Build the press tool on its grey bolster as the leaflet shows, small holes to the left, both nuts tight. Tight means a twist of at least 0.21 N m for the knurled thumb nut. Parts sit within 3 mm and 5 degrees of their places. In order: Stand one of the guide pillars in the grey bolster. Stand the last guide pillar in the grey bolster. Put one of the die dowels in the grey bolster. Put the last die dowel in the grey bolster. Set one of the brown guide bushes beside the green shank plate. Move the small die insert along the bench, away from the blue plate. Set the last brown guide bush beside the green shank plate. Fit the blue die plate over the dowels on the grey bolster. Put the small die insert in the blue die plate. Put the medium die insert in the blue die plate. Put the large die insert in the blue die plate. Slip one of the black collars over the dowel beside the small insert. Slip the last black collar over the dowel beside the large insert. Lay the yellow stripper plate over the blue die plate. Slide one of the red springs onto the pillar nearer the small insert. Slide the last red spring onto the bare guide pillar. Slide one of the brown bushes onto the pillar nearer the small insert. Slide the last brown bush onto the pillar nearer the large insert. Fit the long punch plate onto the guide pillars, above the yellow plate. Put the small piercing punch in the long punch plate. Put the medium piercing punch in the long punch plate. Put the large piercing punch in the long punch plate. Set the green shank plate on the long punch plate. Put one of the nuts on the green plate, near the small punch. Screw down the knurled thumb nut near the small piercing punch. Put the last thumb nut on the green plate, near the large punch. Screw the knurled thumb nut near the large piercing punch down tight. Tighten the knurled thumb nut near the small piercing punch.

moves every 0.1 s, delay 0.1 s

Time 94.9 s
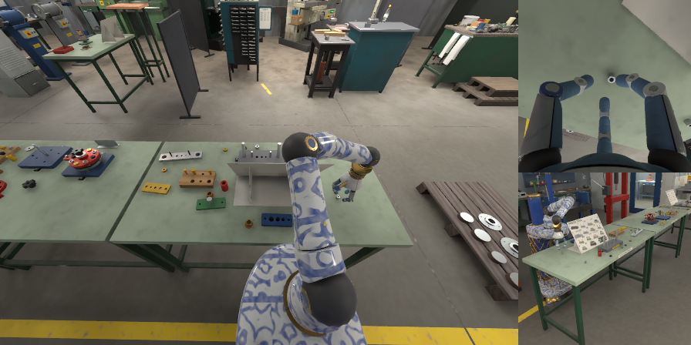C550 R596668358501600501500499600039t500473647i524514647m477513647e524574333 E500550

R487493451e488478485
R476493455499499500500e480478482
R467493461e472479478
R460494468e467481475
R457496475e465485474
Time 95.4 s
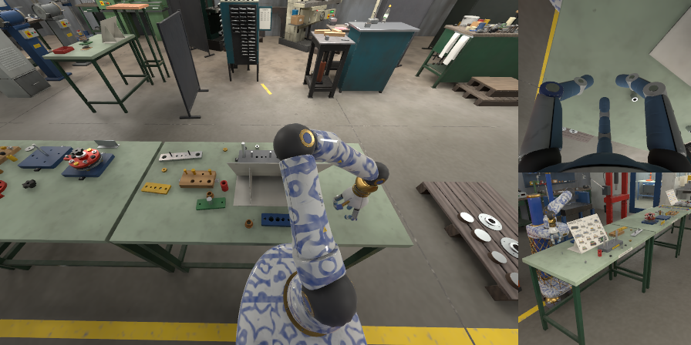C550 R587664334501600501498499600039t500473647i524514647m477513647e515562324 E500550

R464502483499499501500e472492481
R478512491
R491514497
hold
R499501500
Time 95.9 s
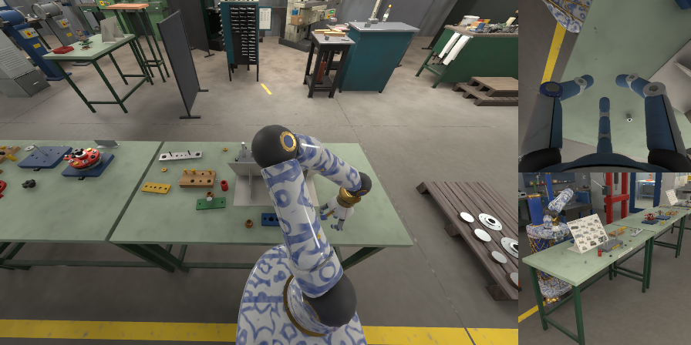C550 R572666326500600501497499600039t500473647i524514647m477513647e505558317 E500550

hold
hold
B500502500
B500506500
B501513500
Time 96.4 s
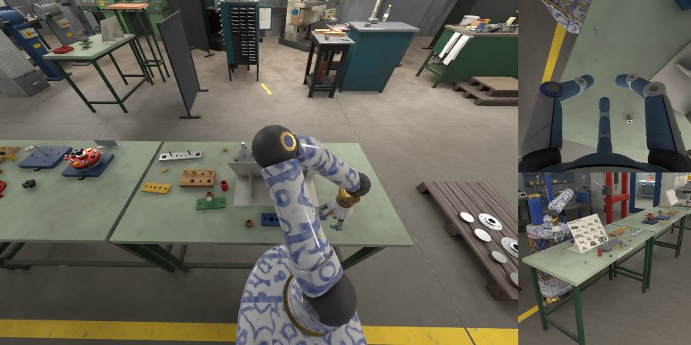C550 R572666326500600500497500600039t500473647i524514647m477513647e504558317 E500550

B501520499
R499500500 B501527499
B501534499
B502539499
B502544499
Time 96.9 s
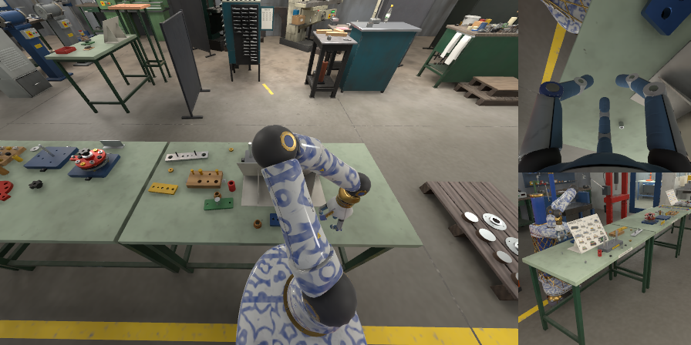C550 R571666326500600500497500600039t500473647i524514647m477513647e504558317 E500550

B502548499
B502551499
B503554499
B503555499
B503556499
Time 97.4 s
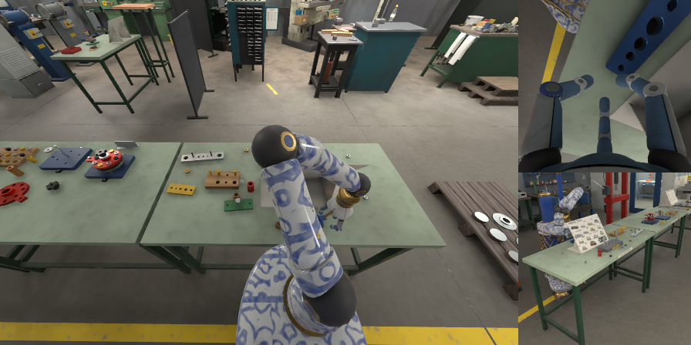C550 R572666326500600500497500600039t500473647i524514647m477513647e505558317 E500550

B502555499
B502553499
B502551499
B502548499
B502544499
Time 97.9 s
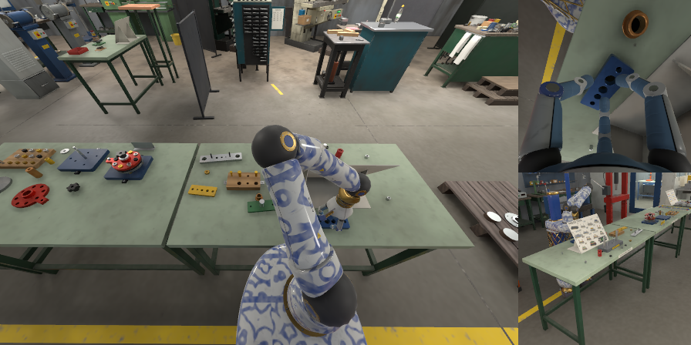C550 R572666326500600500497500600039t500473647i524514647m477513647e505558317 E500550

B502539499
B502533499
B501527499
B501520500
B501513500
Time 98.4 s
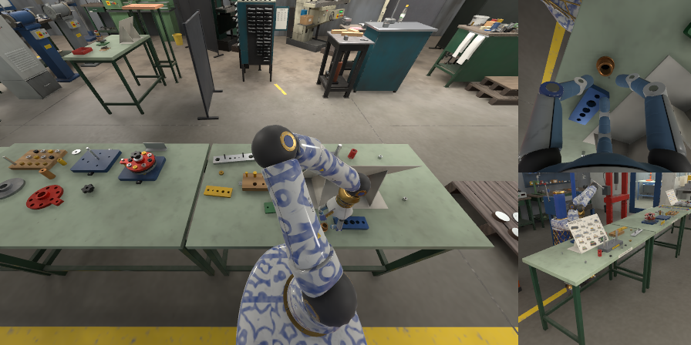C550 R572666326500600500497500600039t500473647i524514647m477513647e505558317 E500550

hold
hold
hold
hold
hold
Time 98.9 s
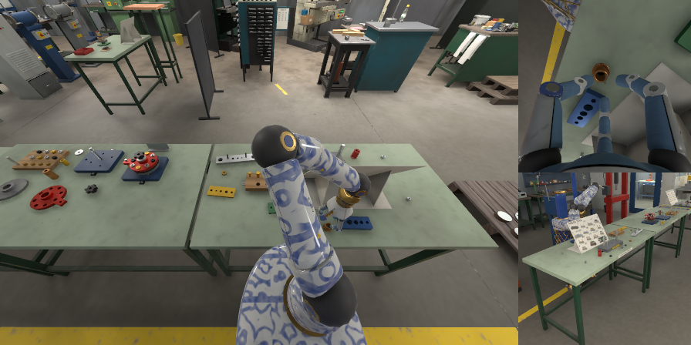C550 R572666326500600500497500600039t500473647i524514647m477513647e505558317 E500550

hold
R503507497
R505514495
R504521496
R501524498
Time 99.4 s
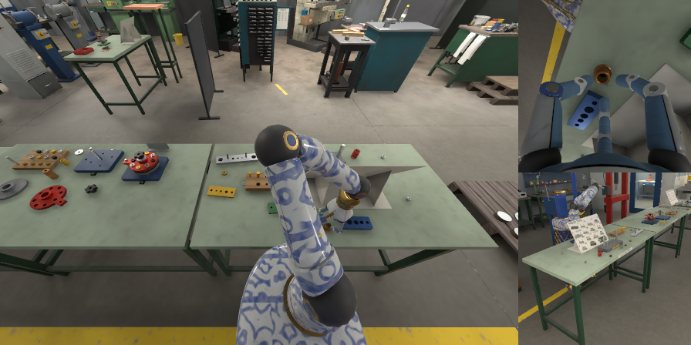C550 R573669325500600500498500600039t500473647i524514647m477513647e507559319 E500550

R500520499e505512512
R500513500
R500507500
hold
hold
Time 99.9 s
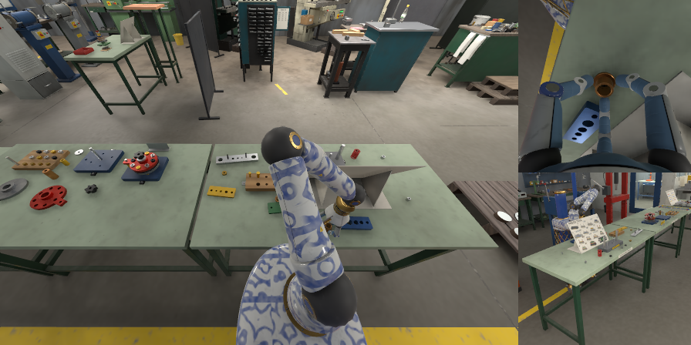C550 R573679325500600500497500600039t500473647i524514647m477513647e510564324 E500550

hold
Rt500506500i494497500m506497500
Rt500511500i489494500m511494500
Rt500512500
Rt500506498i491495496m509495496
Rt500512493i483490489m516491489
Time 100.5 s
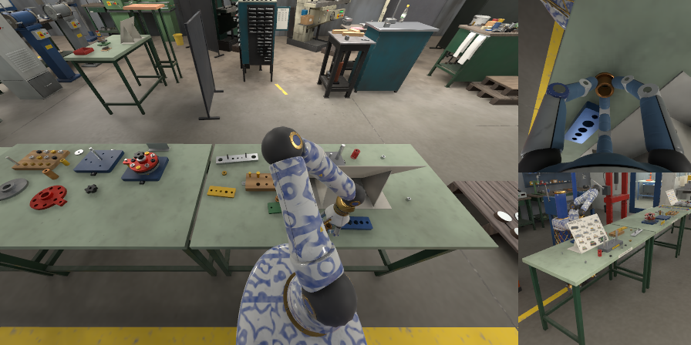C550 R573679325500600500498500600024t500480647i518510648m483510648e510564324 E500550

Rt500519488i475485482m524486482
R500495500t500520489i475486483m524486484
R499485500t500520489i474486483m524486484
R493474501t500521489i473485482m525485483
R484465503500501500500i473485481e475482472
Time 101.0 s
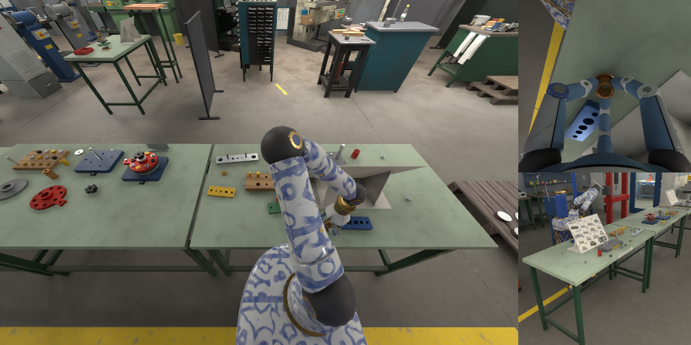C550 R573676325500600500497500600021t500481646i517509646m485509646e509562322 E500550

R471467505i472485481e464485466
R457478507500501500500e458492464
R449490509500501500500e457498465
R446497511499501500500e460503466
R447499513499502501500e465506468
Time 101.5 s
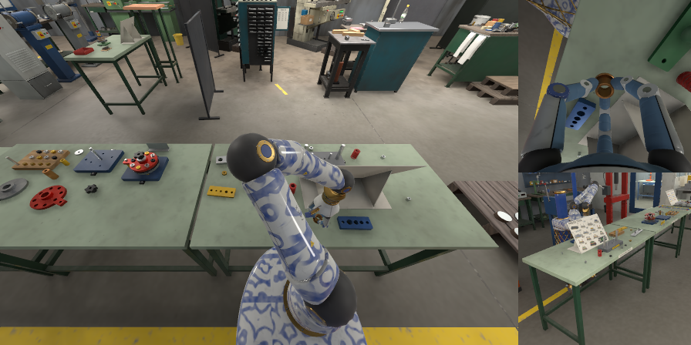C550 R556663328501600501499499600021t500481646i516509646m485509645e491556305 E500550

R448500515500502501500e469508469
R448500518e472510472
R449500521500501501500e477511478
R452500526500501501500e482512485
R455500531500502501500e485514492
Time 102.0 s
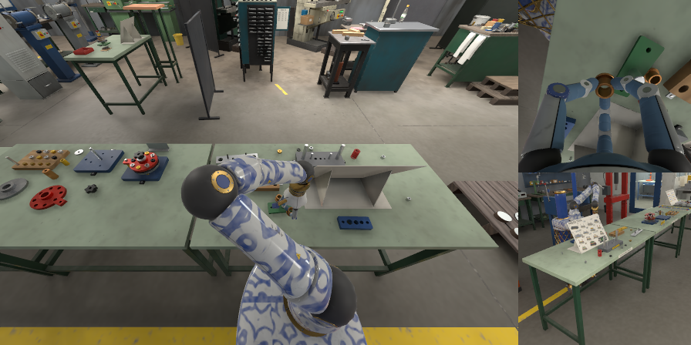C550 R528663337501600500502500600021t500481646i516509646m485509645e474561290 E500550

R458500535e489515500
R462500540501501501500e492516508
R468507540501501501500e495519515
R475520535e496524521
R483528525
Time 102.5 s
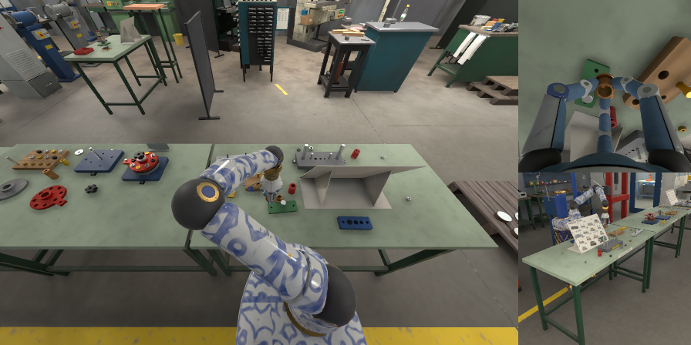C550 R507664355501600500505500600021t500481646i516509646m485509645e468570290 E500550

R492527514501501501500
R498521505
R500515501
R500510500
R500507500t500521488m524484483
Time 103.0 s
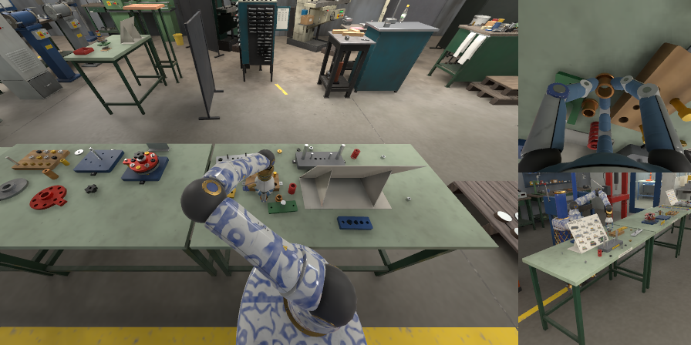C550 R503676362500600500506500600021t500481646i516509646m485509645e467578297 E500550

R501505500
hold
R500500500
hold
hold
Rt500511495i485491492m513491493
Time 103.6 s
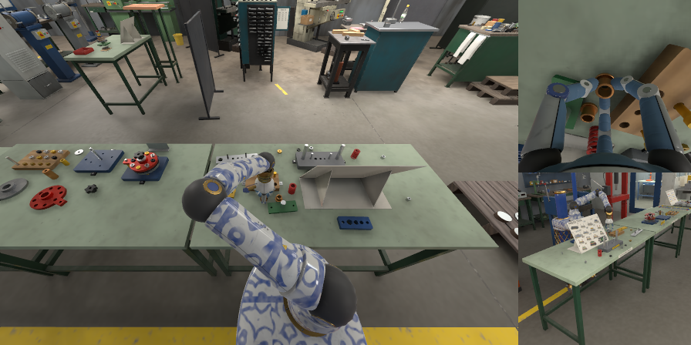C550 R503678362500600500506500600021t500482645i516509646m485509646e467579298 E500550

Rt500499500i499500500m501500500
Ri501500500m499500500
Rt500499500i501501500m499501500
Rt500499499i501501499m499501499
Rt500498499i502501499m498501499
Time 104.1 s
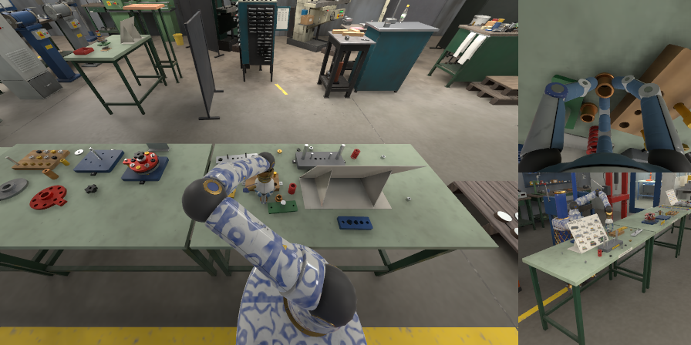C550 R503678362500600500506500600026t500479646i518510647m482510646e467579298 E500550

Rt500497499i503502499m497502499
Rt500498500i502501500m498501500
Rt500498501i503501501m497501501
Rm498501501
Rt500498501m498501501
R500499500i501501500
hold
R500499500
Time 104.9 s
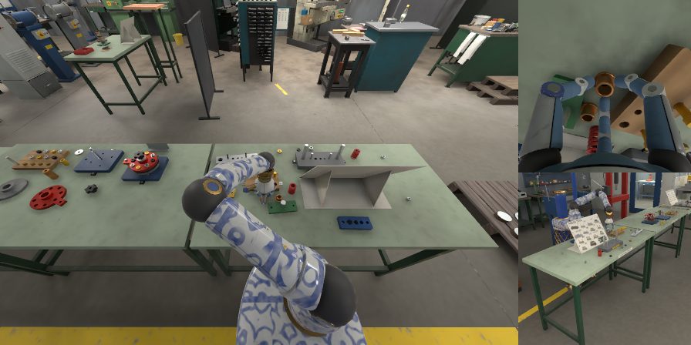C550 R503678362500600500506500600035t500475646i522513647m478512646e467579298 E500550

R500495500
R501487500
R503478498e501490493
R507470493e502485489
R516471485e504481488
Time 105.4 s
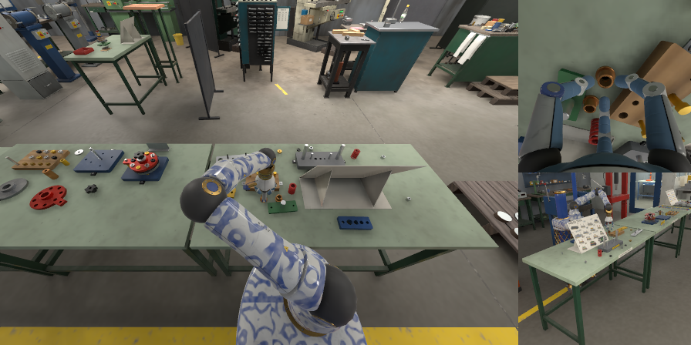C550 R503671361500600501506499600036t500474646i523513647m478512647e467576296 E500550

R528479476500499500500e507479490
R535488470e508481492
R537492468
R538493467
R538494467499499499500
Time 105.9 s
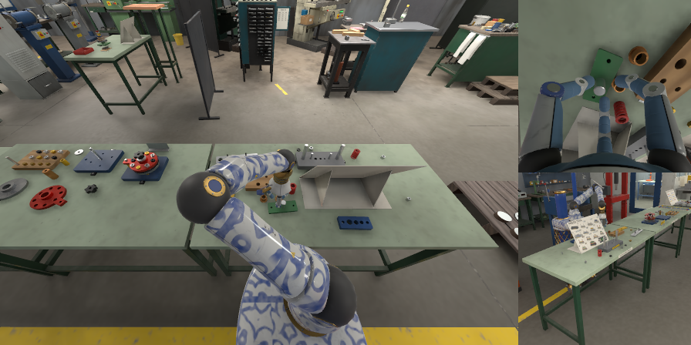C550 R517663349499600501505499600036t500474646i523513647m478512647e471566291 E500550

R537495468e511487501
R536497470e511490504
R529503476e510494507
R517511485e507500510
R507512494e502504510
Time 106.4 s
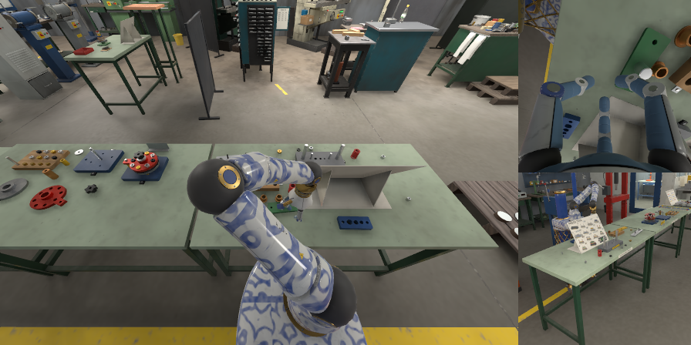C550 R536662333500600501504499600036t500474646i523513647m478512647e478558292 E500550

R502507498
hold
hold
hold
R500498502500497500500
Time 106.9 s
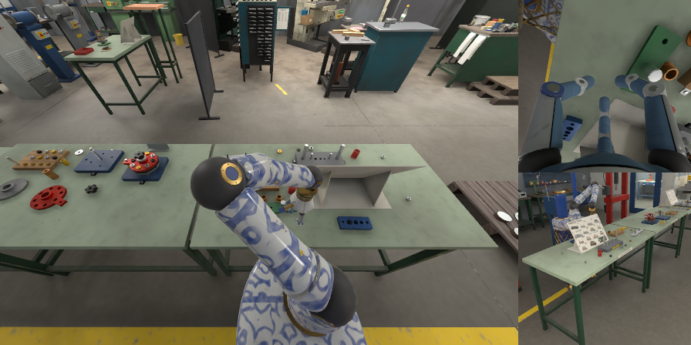C550 R537665332500600501504499600036t500474646i523513647m478512647e478559294 E500550

R500496503500493500500
R499494503500490500500
R498494503500489500500
R499494503500489500500
R499493504500489500500
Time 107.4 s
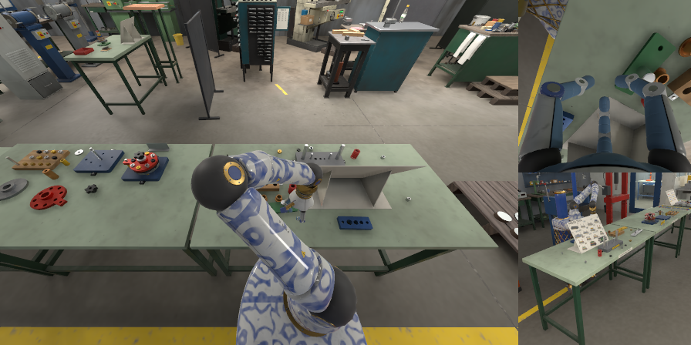C550 R536662333500600501489499599036t500474646i523513647m478512647e480557293 E500550

R499493505500489500500
R498494504500489500500e501498497
R498494504499489500500
R498494503499489500500
R499493504500489500500
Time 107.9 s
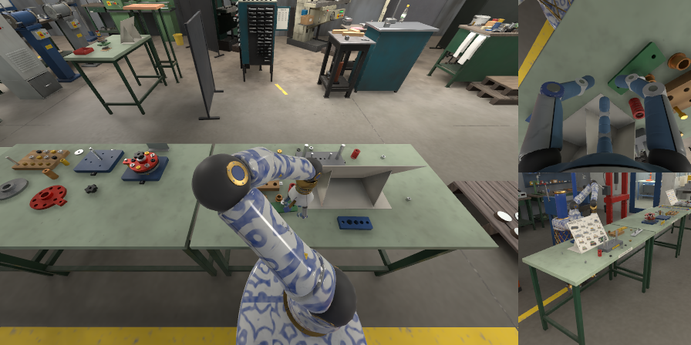C550 R536659336500600500469500595036t500474646i523513647m478512647e481555291 E500550

R499493504500488500500
R498494504500488500500
R498494504500489500500
R499493504500489500500
R499493504500489500500e502497497
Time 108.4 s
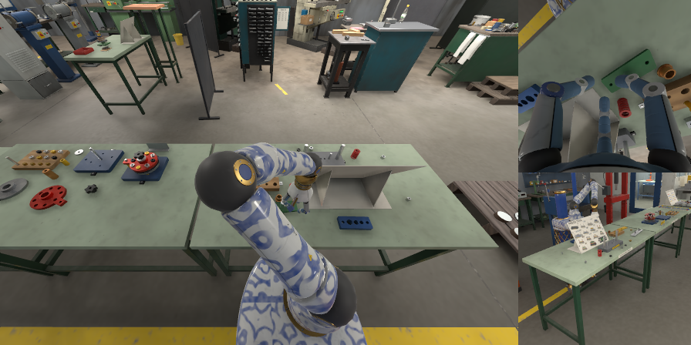C550 R535655338500600500450500586036t500474646i523513647m478512647e484551290 E500550

R499495503500490500500
R499496502500492500500
R499497502
hold
hold
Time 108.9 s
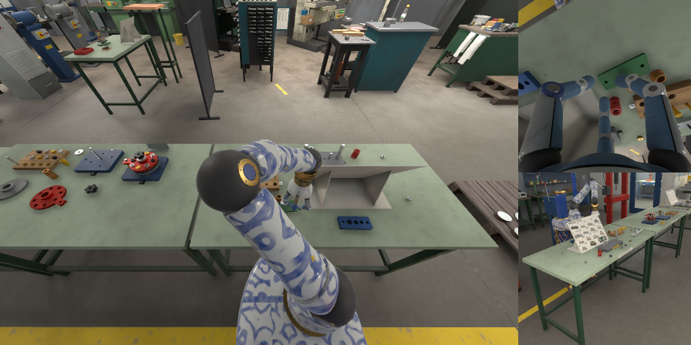C550 R534653339500600500439500579036t500474646i523513647m478512647e485549288 E500550

hold
R498492498t500497500i502501500m497502500
R494486497500502500500t500491500i507504500m492505500
R490491493500507500500t500490500i508505500m491505500
R493502490500512500500
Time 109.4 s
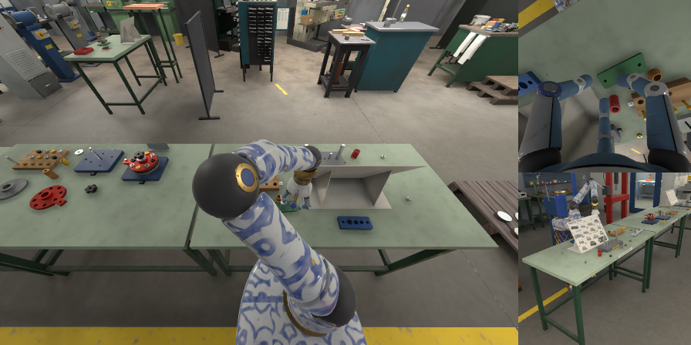C550 R532649338500600500441500580045t500469646i526515647m474515647e485549286 E500550

R514509492500514500500e498506510
R537510496500515500500e510505529
R550510499500514500500e521503539
R552509500500513500500e527503540
R553508500500512500500e530505540
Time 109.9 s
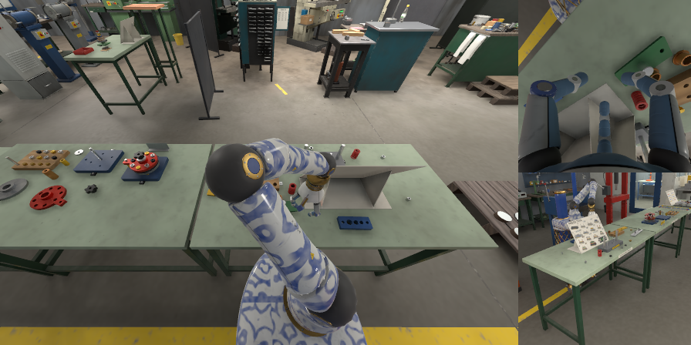C550 R547654335500600500463500593056t500464646i531518647m469518647e487550293 E500550

R553507501500511500500e532507538
R553507501500510499500e533509536
R553507502500510499500e535511534
R552506502500511499500e537512532
R552507501500511499500e538514529
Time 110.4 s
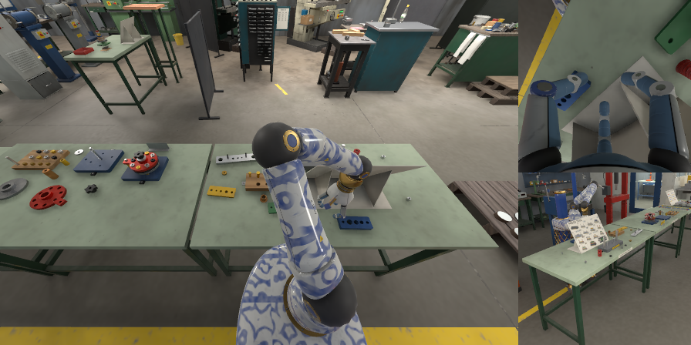C550 R575658336499600500482500598056t500464646i531518647m469518647e505554313 E500550

R552508501501511499500e540516527
R550510501501510499500e540518524
R544518501500509499500e538521522
R535527501500507499500e534523519
R520528501501504499500e522519513
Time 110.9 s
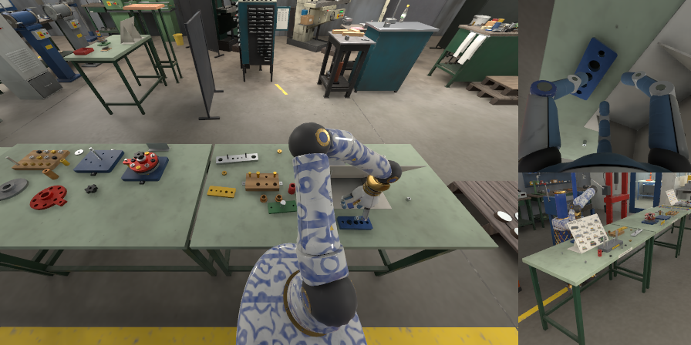C550 R600666336499600499500501600056t500464646i531518647m469518647e526564328 E500550

R508522501501502499500
R501512501
R500504500
hold
hold
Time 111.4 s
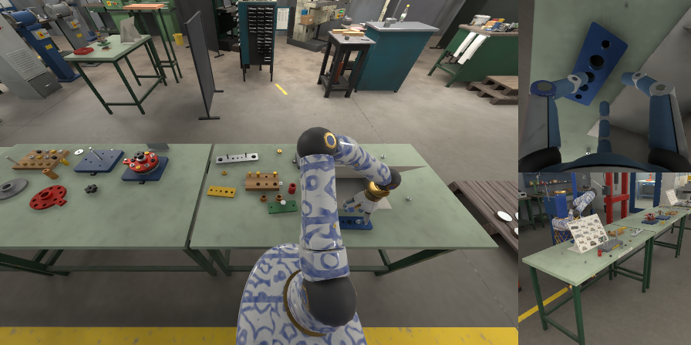C550 R604673337500600500503500600056t500464646i531518647m469518647e533570332 E500550

hold
hold
Rt500478501i502501500m499501500
R500500500
Rt500478500
Rt500488499
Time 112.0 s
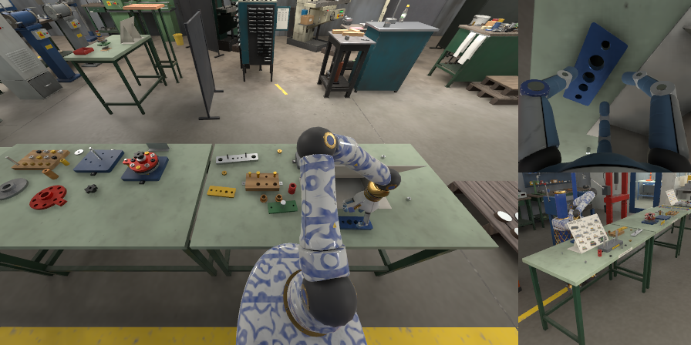C550 R604673337500600500503500600070t500445648i532519647m468518647e533570332 E500550

hold
hold
hold
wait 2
R501505498
R503511496
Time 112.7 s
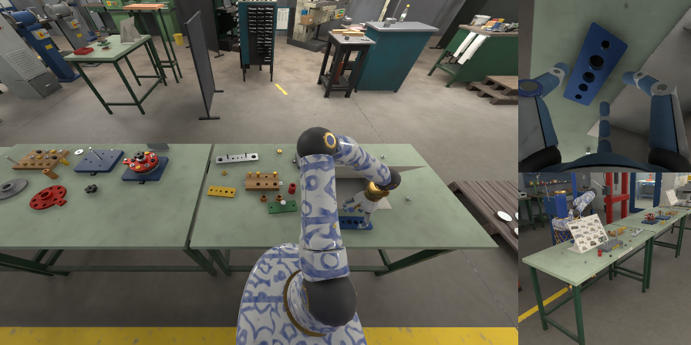C550 R604673337500600500503500600077t500436647i533519647m468519647e533570332 E500550

R503515496
R501516498
R500513500
R500509501
R500505500
